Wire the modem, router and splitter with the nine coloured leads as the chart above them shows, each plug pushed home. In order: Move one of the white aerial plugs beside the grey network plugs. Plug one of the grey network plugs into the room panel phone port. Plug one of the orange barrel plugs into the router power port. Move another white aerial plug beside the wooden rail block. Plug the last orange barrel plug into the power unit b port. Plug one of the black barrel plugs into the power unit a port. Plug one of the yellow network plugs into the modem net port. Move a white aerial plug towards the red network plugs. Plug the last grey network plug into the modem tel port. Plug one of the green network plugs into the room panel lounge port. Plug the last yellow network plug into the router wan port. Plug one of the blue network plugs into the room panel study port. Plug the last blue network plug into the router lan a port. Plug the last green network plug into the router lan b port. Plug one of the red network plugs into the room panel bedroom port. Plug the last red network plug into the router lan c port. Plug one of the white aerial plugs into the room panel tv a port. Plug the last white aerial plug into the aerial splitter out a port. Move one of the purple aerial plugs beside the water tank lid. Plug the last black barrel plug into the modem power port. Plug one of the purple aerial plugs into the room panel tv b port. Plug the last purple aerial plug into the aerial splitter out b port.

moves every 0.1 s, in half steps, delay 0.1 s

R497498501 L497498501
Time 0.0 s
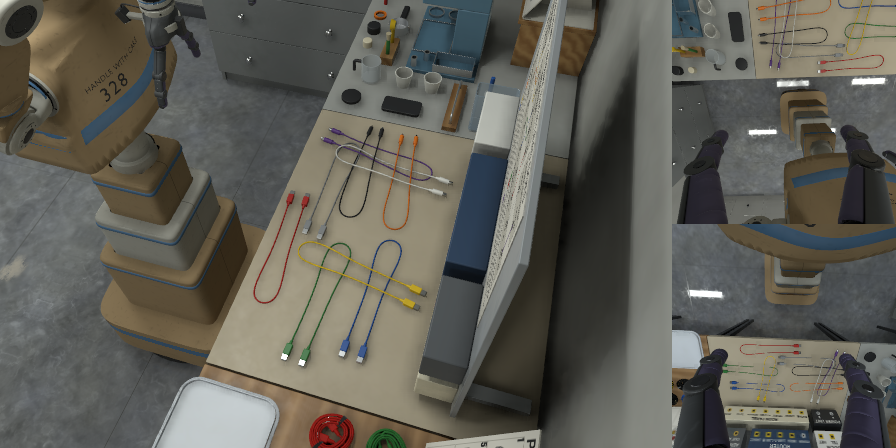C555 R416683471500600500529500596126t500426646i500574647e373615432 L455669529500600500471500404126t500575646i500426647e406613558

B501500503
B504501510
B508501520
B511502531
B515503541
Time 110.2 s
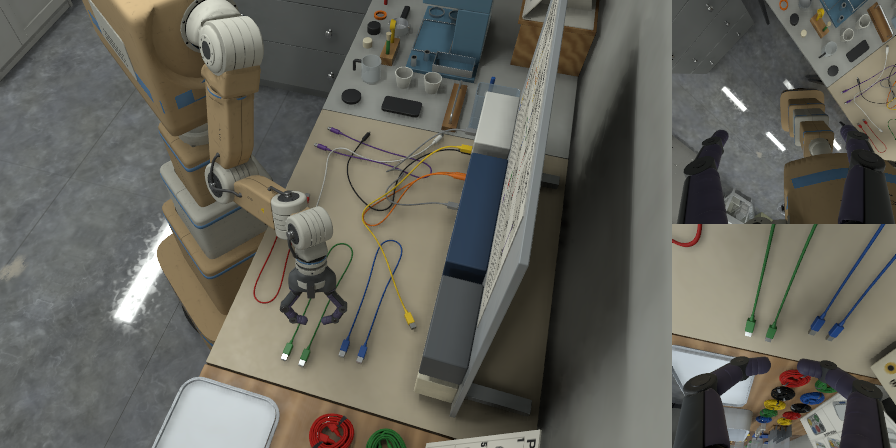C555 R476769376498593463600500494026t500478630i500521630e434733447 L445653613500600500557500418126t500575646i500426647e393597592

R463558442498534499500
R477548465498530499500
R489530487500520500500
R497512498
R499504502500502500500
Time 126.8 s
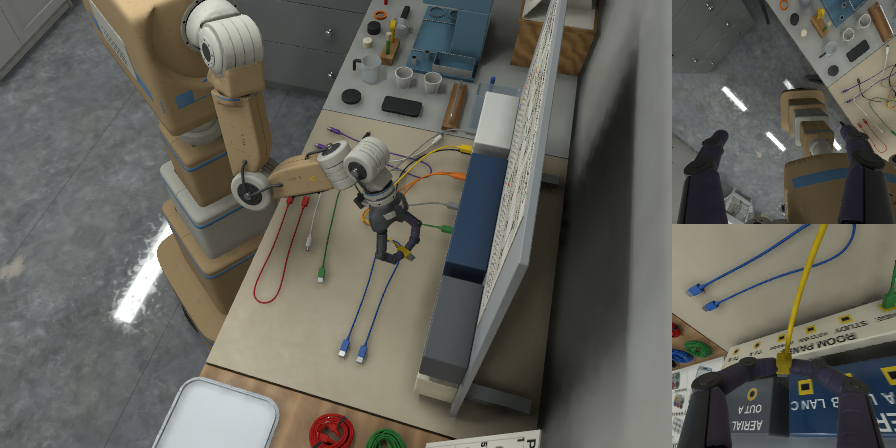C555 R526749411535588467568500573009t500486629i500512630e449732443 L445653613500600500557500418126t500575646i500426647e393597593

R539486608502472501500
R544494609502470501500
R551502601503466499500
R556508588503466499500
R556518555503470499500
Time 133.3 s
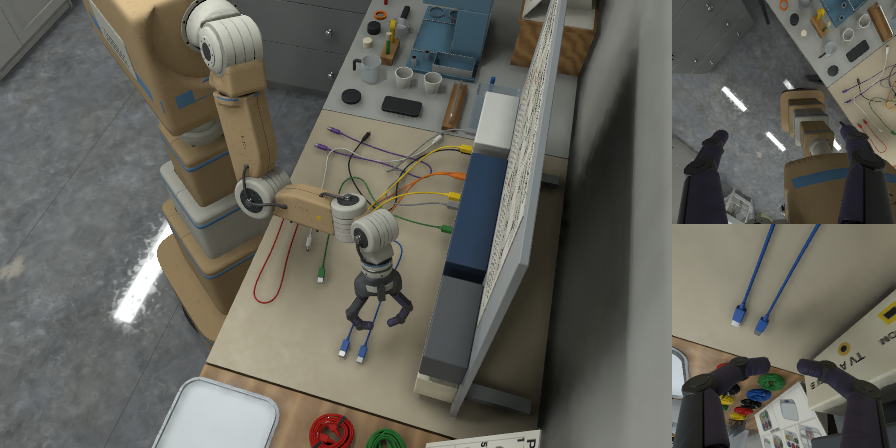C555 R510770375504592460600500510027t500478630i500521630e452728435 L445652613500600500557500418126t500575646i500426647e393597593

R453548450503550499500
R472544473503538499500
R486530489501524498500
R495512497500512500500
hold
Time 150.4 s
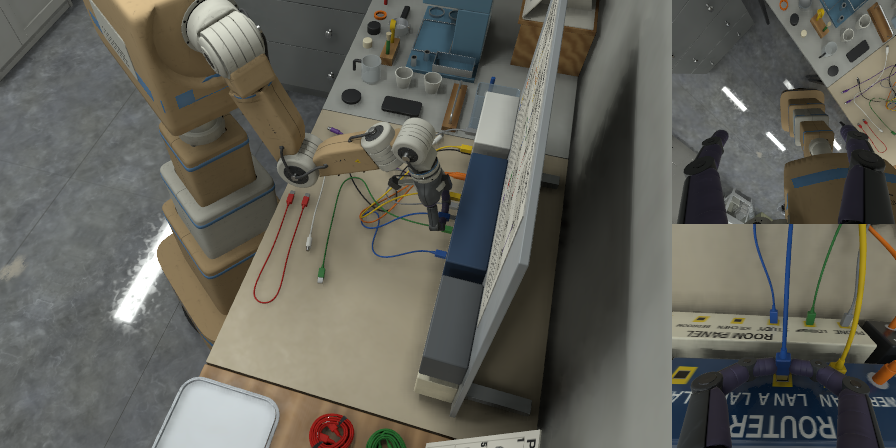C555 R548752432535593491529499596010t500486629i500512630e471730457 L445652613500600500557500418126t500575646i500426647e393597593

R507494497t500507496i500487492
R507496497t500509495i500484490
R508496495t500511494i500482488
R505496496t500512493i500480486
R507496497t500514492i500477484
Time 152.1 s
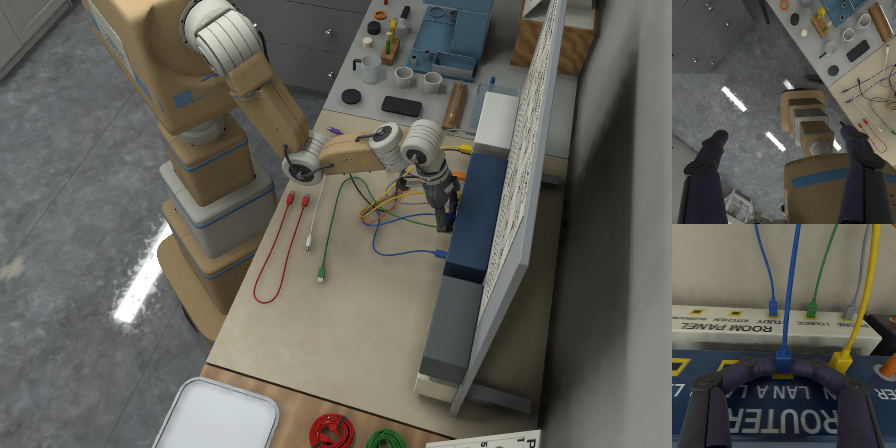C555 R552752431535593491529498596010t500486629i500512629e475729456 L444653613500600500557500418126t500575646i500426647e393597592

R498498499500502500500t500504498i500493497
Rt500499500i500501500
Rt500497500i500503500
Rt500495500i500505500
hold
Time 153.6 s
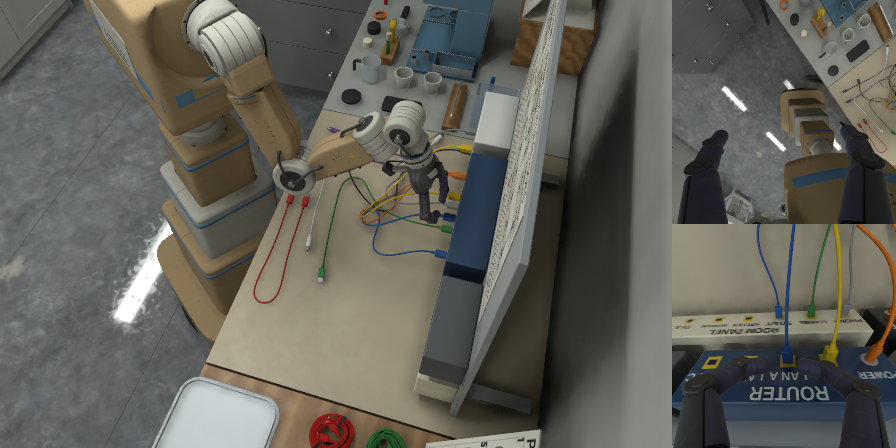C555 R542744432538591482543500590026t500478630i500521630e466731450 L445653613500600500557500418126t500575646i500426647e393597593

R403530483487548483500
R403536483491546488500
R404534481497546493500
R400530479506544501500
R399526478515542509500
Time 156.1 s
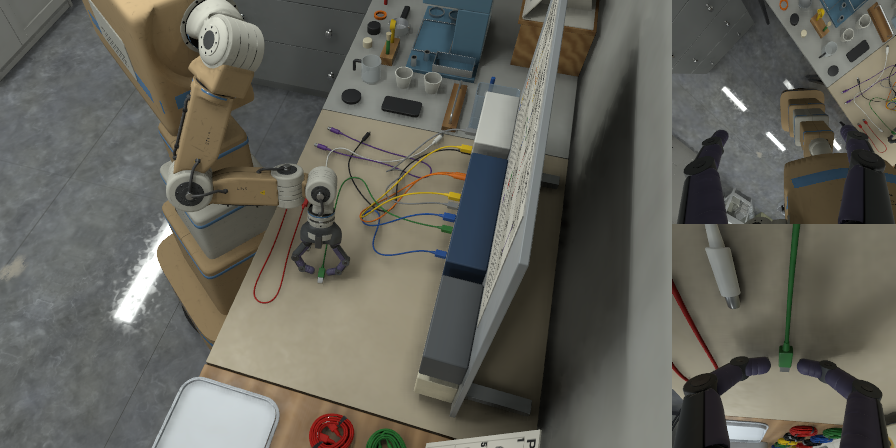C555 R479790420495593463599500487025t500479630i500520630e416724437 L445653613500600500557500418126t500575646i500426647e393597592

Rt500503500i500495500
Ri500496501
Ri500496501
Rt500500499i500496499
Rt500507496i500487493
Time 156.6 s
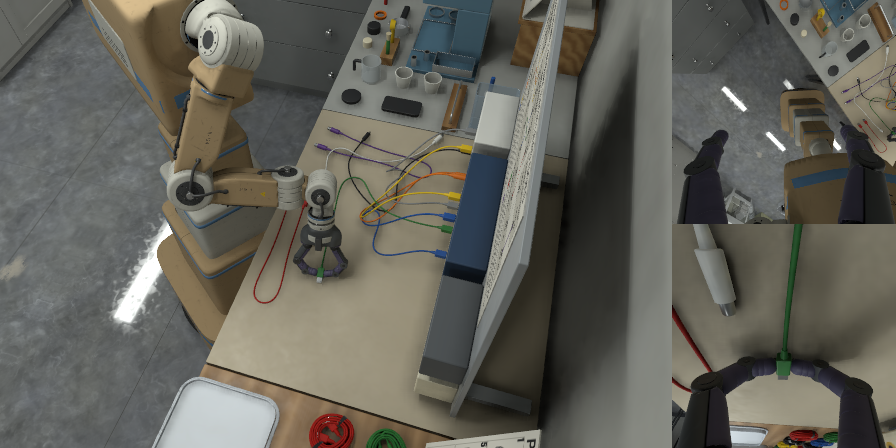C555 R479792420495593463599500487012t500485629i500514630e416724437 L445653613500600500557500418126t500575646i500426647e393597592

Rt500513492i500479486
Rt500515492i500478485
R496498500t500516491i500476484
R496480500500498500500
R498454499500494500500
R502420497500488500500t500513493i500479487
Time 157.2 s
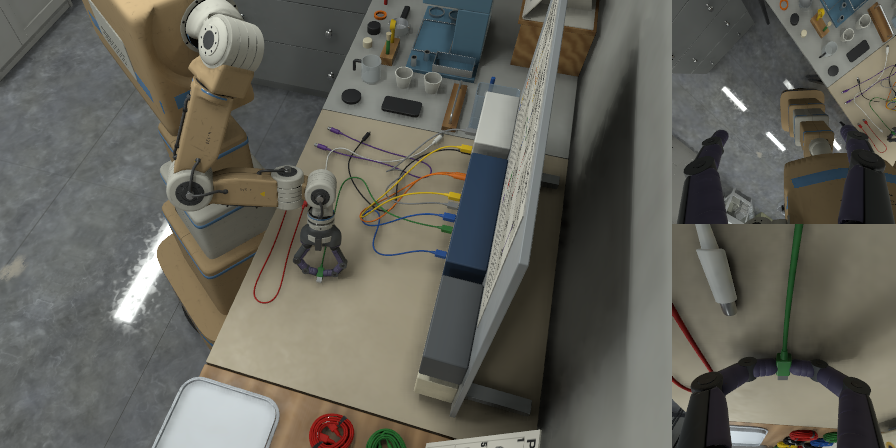C555 R479791420496593463599500487010t500486628i500512629e415724437 L445653613500600500557500418126t500575646i500426647e393597592

R508398491500480500500t500509495i500484491
R531410472502468501500t500511494i500482489
R554430458500460500500t500512492i500479486
R566432465496456500500t500514491i500477484
R566424480489452498500t500516490i500475482
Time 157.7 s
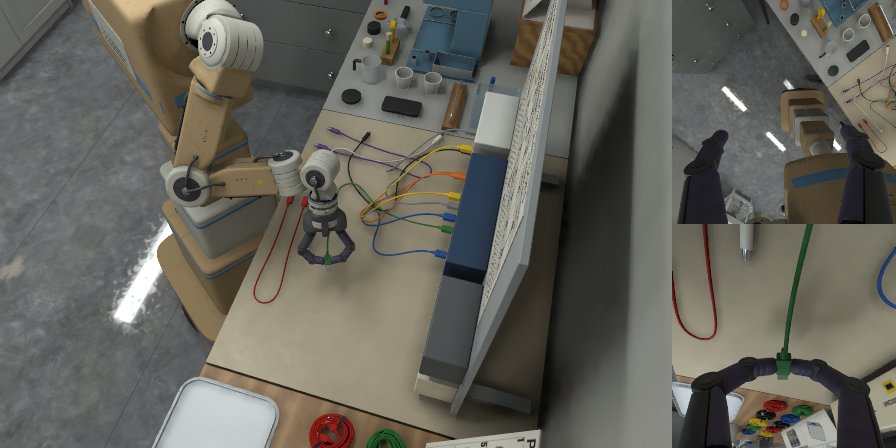C555 R486770415505593464599499511009t500486629i500512630e417727442 L444653613500600500557500418126t500575646i500426647e393597592

R570424493488448497500t500514491i500477484
R571434503492448498500t500512493i500481487
R578446510497446498500t500508495i500485491
R585460514500444500500t500506496i500488493
R587474518502444501500
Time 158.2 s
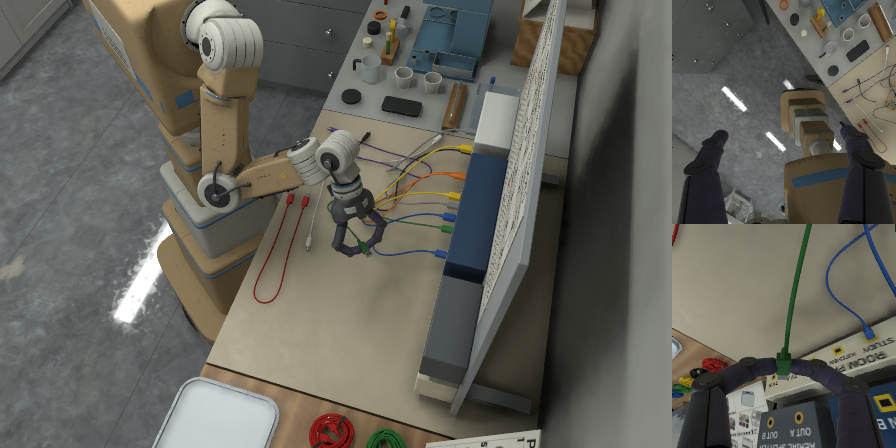C555 R507752414524591465583499555009t500486629i500512630e434731441 L445653613500600500557500418126t500575646i500426647e393597592

R588482521502444501500
R586488520502446504500t500508496i500487492
R587492515502446504500t500509495i500485490
R575500508501454503500t500511494i500482488
R557508499500466500500t500513492i500480486
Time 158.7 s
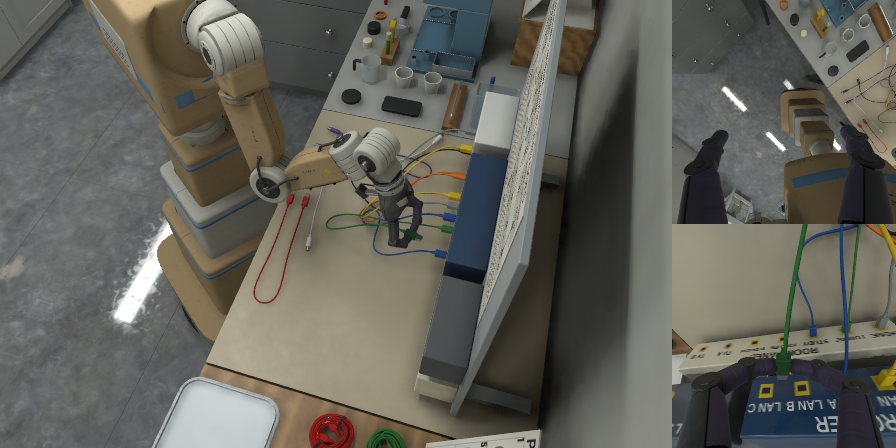C555 R531749419534593484545499589010t500486629i500512630e460733450 L445653613500600500557500418126t500575646i500426647e393597592

R533508496498480499500t500514491i500478484
R512504496498492499500t500516490i500475482
R499500497498498499500t500515491i500477484
R497498501t500511494i500482488
Rt500507496i500487492
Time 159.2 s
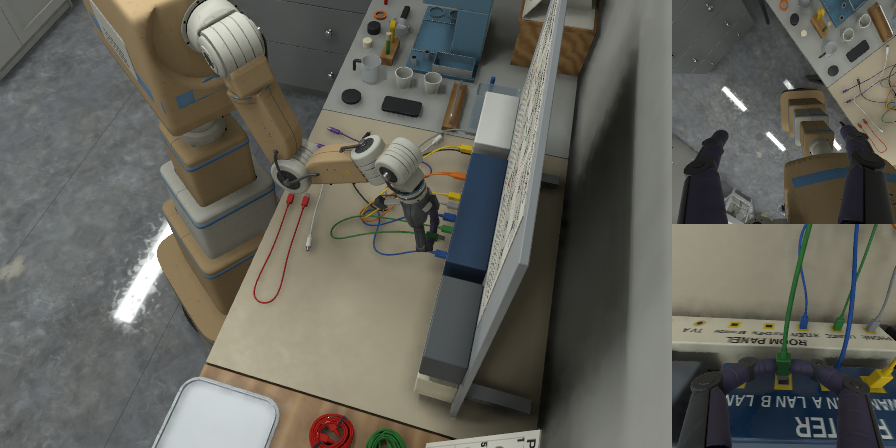C555 R540751419536593489529500596009t500486629i500512630e469731454 L445652613500600500557500418126t500575646i500426647e393597592

R497496501t500506497i500488493
hold
R503498499503500499500
R507500500
R510500499503500499500
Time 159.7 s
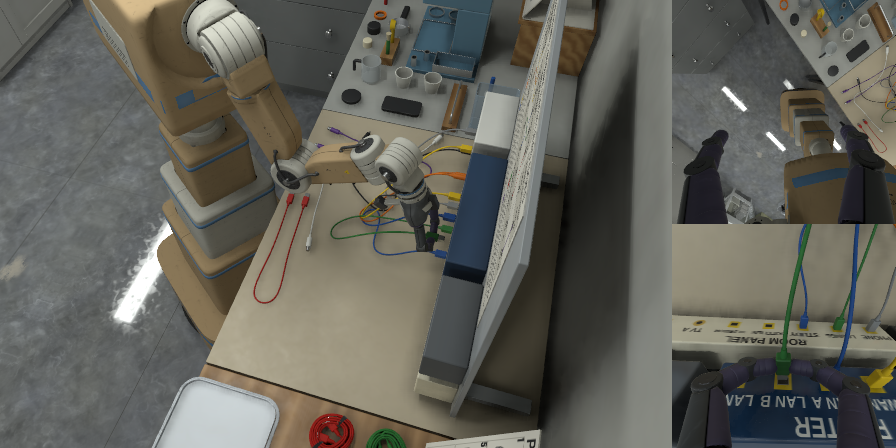C555 R541751419536593490529499596010t500486629i500512630e469731454 L445652613500600500557500418126t500575646i500426647e393597592

R509498496
R509496496
R509496496
R508496498
R508494498
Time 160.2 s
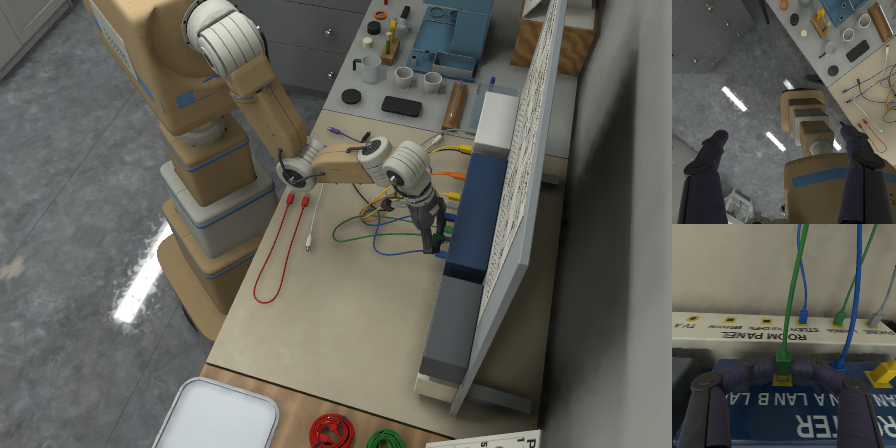C555 R544752418536593491529498596010t500486629i500512630e472730454 L445652613500600500557500418126t500575646i500426647e393597592

R507496497t500508495i500486491
R507498497t500510494i500483489
R504496498t500512493i500481487
R505496496t500514492i500479485
R509496496t500515491i500476483
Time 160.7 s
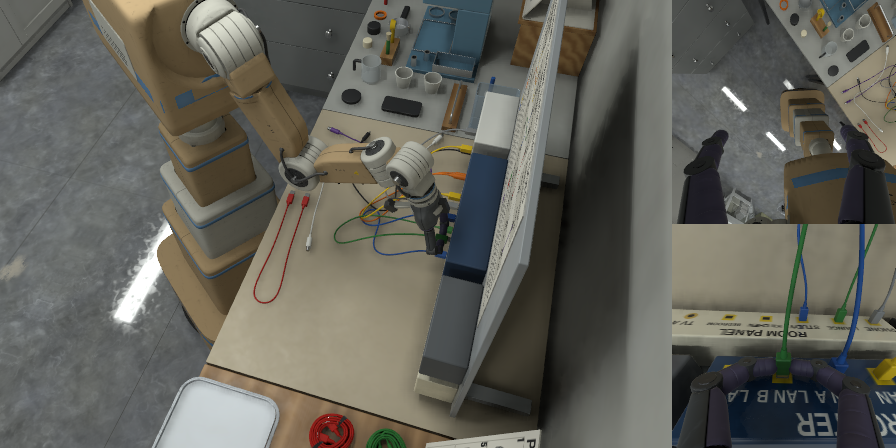C555 R545752418536593491529498596010t500486629i500512630e473729453 L445653613500600500557500418126t500575646i500426647e393597592

R512496496t500516490i500475482
R515496495
R515496495
R513496494
R516496493
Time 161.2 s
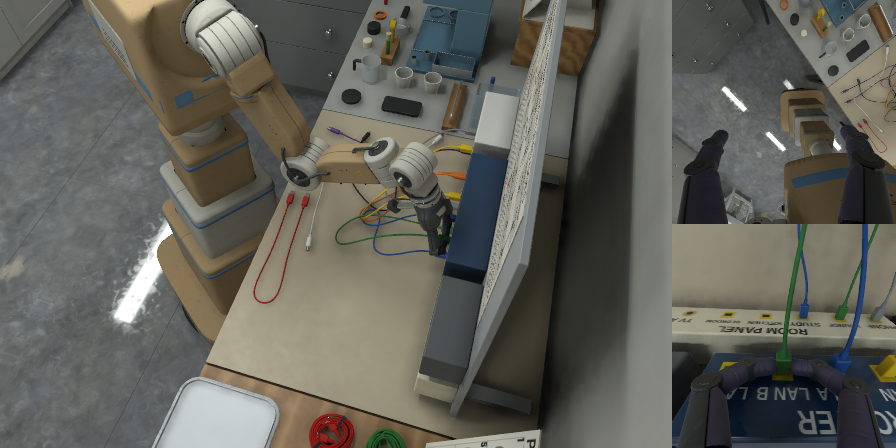C555 R547752417536593491530498595010t500486629i500512630e475728453 L444653613500600500557500418126t500575646i500426647e393597592

R516496493
hold
hold
hold
R504496498
R498498499500502500500t500512492i500480487
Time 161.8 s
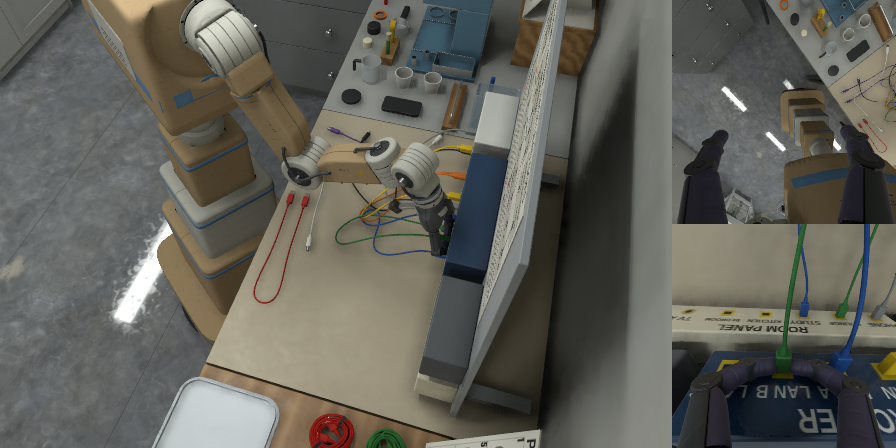C555 R547752417536593491530498595010t500486629i500512630e476728453 L444653613500600500557500418126t500575646i500426647e393597592

Rt500504498i500493497
Rt500499500i500501500
Rt500497500i500503500
Rt500495500i500505500
hold
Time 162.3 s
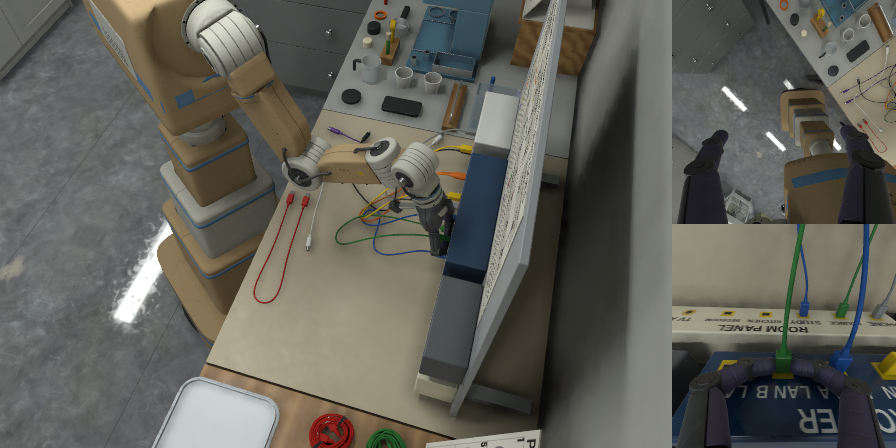C555 R548752417536593491530498595013t500484629i500514630e475728453 L445653613500600500557500418126t500575646i500426647e393597592

Rt500497500
Rt500498501i500502501
R496494500t500498501
R489482503497500498500i500502501
R481468507495498497500t500496500i500504500
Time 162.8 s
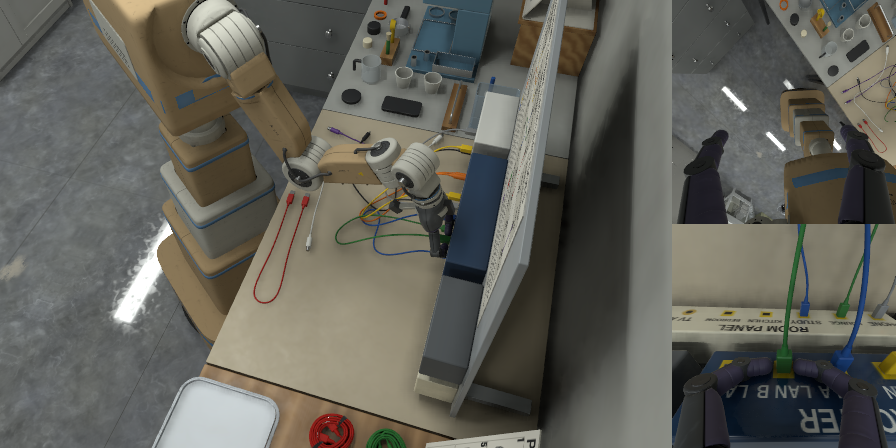C555 R547751417536593491530498595021t500480629i500517630e475728453 L445653613500600500557500418126t500575646i500426647e393597592

R470456515495492497500t500498500
R459450524498486496500
R458470561499482490500t500501501e463518526
R460498597498482485500e432530550
R464520616496486484500e410532560
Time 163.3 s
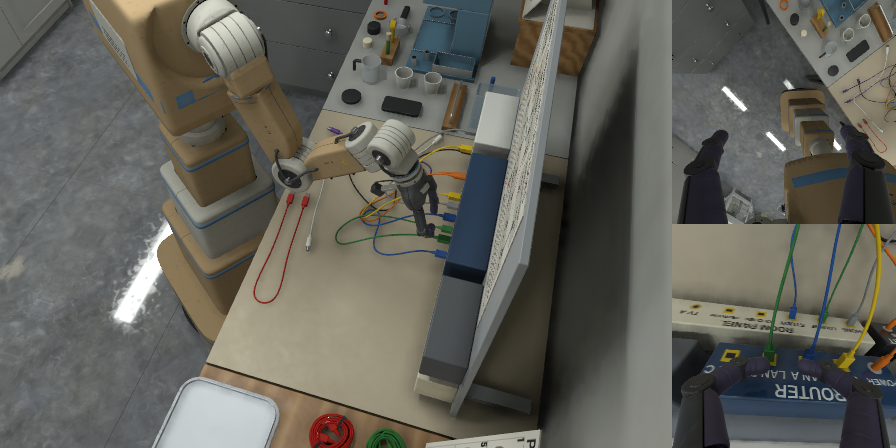C555 R539743427543590491520500598027t500478630i500521630e469731454 L445652613500600500557500418126t500575646i500426647e393597592

R471532621497490482500i500500501e397526554
R468540618499490483500
R460546612500486484500
R445550605501482487500
R432550592502480489500e380476448
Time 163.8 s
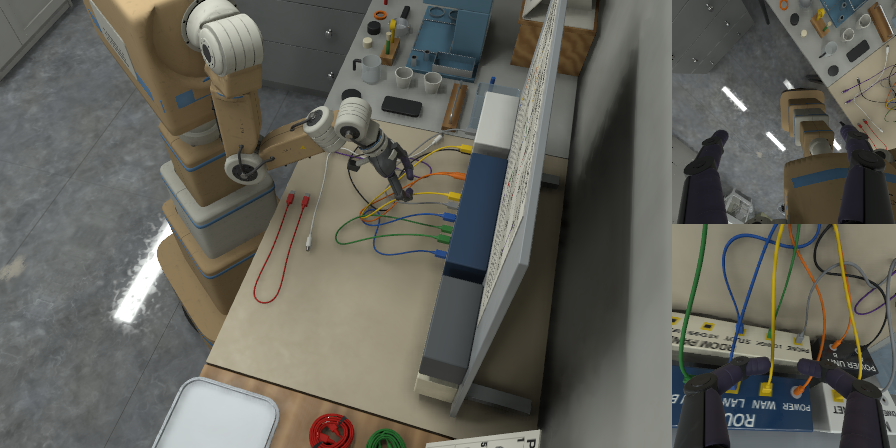C555 R530753457557582494509501600026t500478630i500521631e440736464 L445653613500600500557500418126t500575646i500426647e393597592

R420550573501478494500e392466439
R415548558503476499500e398464487
R407546549501474503500e407454472
R394548539500470507500e417438428
R387548527499466509500e430428411
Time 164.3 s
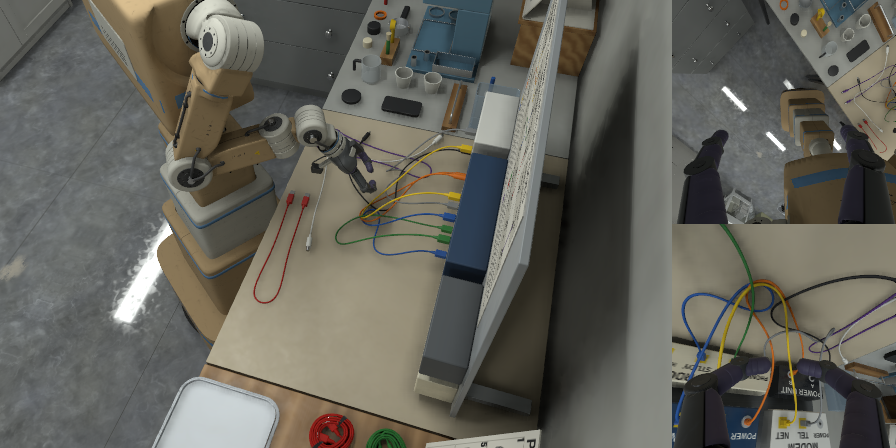C555 R509766473558581506488501599026t500478630i500521631e412727453 L445653613500600500557500418126t500575646i500426647e393597592

R383550523501458510500e444424412
R391544521499450509500e469430409
R401536520499442509500e498440407
R421526518498434508500
R443514512496430507500
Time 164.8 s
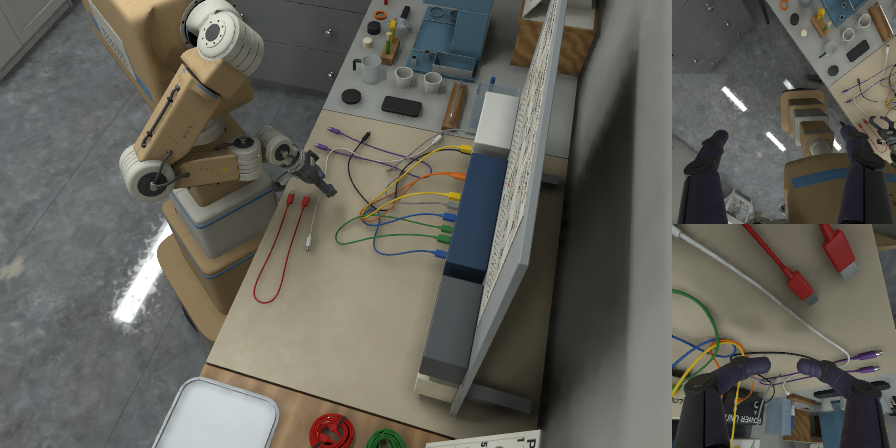C555 R481777479545586526448501585026t500478630i500521631e399710433 L444653613500600500557500418126t500575646i500426647e393597592

R456508511497424505500
R467506508497422505500
R475512503498430503500
R485518502499446502500
R490516501499464502500
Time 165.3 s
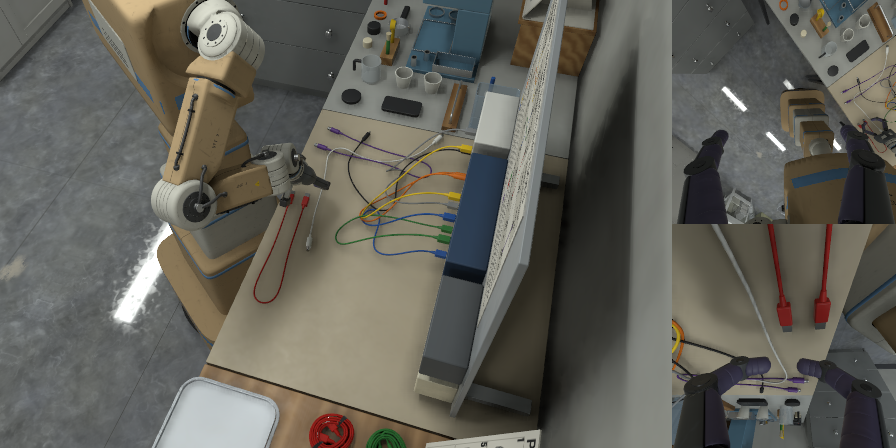C555 R471781482519587545407501537026t500478630i500521631e421703410 L445653613500600500557500418126t500575646i500426647e393597592

R496508500500480500500
R498502499
hold
hold
R499500502
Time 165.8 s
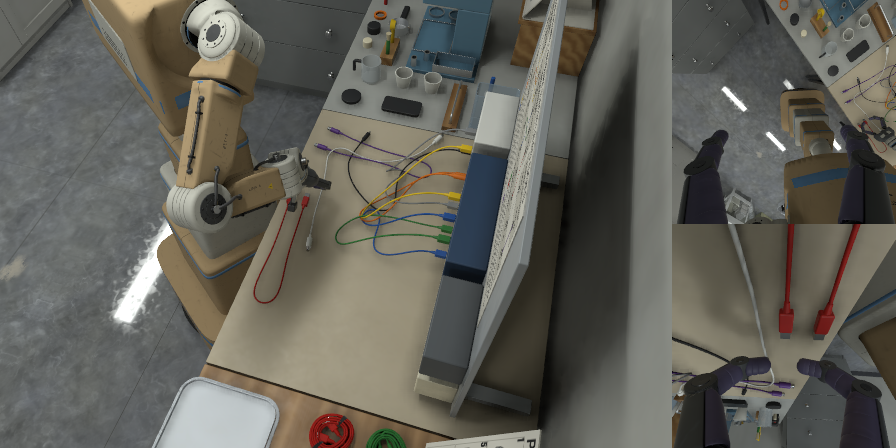C555 R471783482513587547403501525026t500478630i500521631e429703407 L445653613500600500557500418126t500575646i500426647e393597592

R499514509501498503500
R501528514501496503500
R503532511
R500530504
R495518490
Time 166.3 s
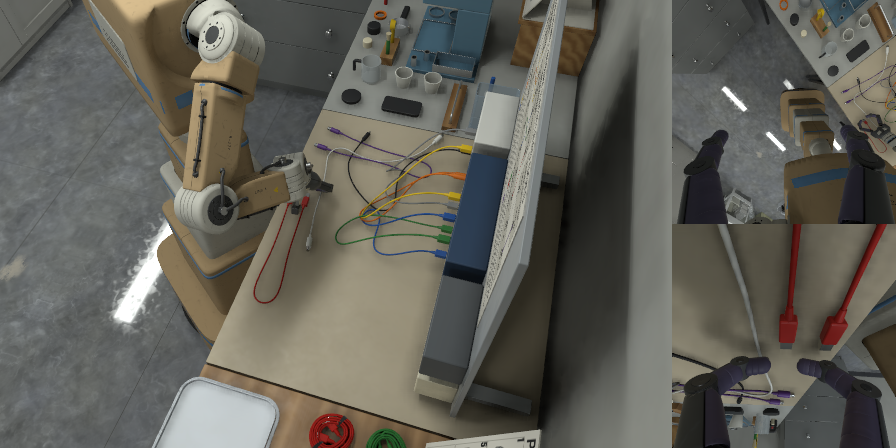C555 R471789484511587547403499523026t500478630i500521631e431707410 L445653613500600500557500418126t500575646i500426647e393597592

R491504476
R490498470
R491498469
R491500469
R492500471i500501500
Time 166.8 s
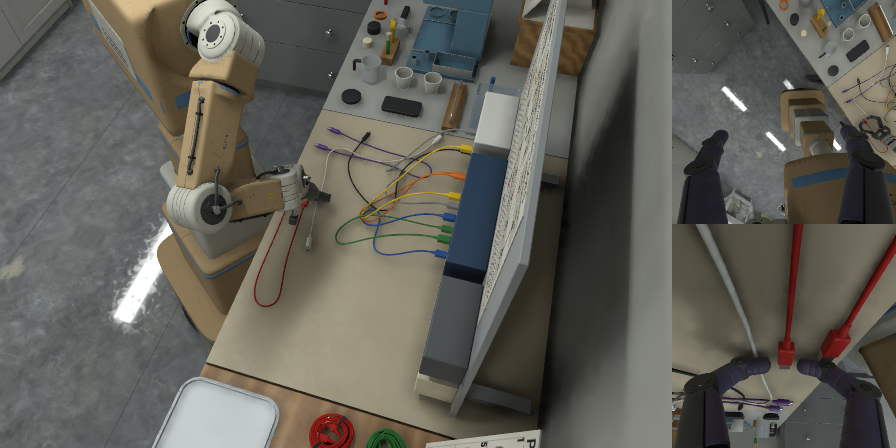C555 R470791478511587547403499523026t500478630i500521631e428705408 L445653613500600500557500418126t500575646i500426647e393597592

R493498481
hold
R497498501
hold
hold
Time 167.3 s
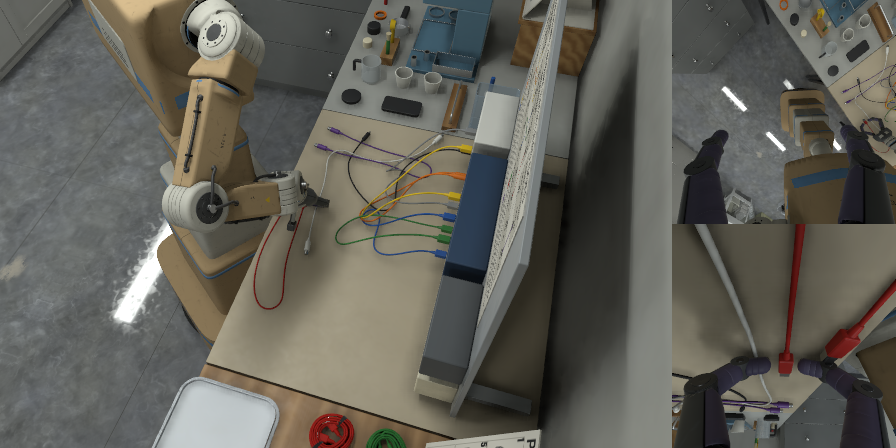C555 R469791475511587547403499523027t500478630i500522631e427702407 L445653613500600500557500418126t500575646i500426647e393597592

hold
hold
Rt500499500
R496498502
hold
R497498501
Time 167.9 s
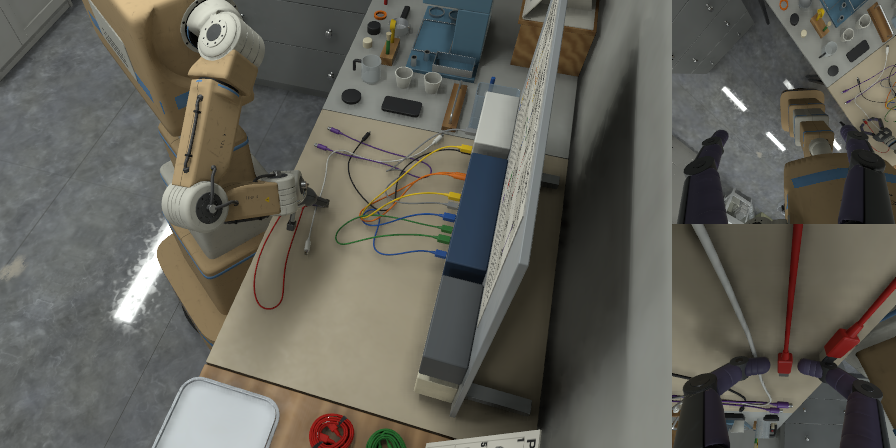C555 R469791475511587547403499523028t500477630i500522631e427702407 L445653613500600500557500418126t500575646i500426647e393597592

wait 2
R498504503t500505500i500495500
R498510508498502499500
Ri500495500
Rt500502501i500496501
Ri500496501
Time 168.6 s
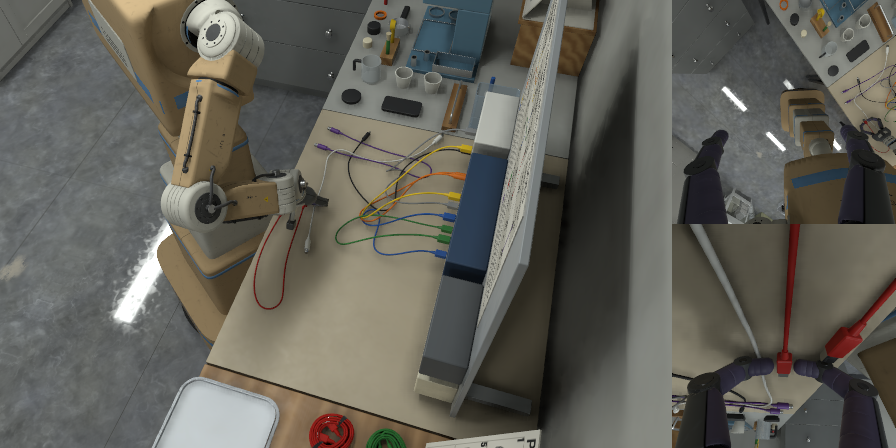C555 R469792476512588547403500524019t500482629i500517629e427703408 L445653613500600500557500418126t500575646i500426647e393597592

Rt500497501
Ri500497501
Ri500497502
Ri500497502
R500502500i500497502
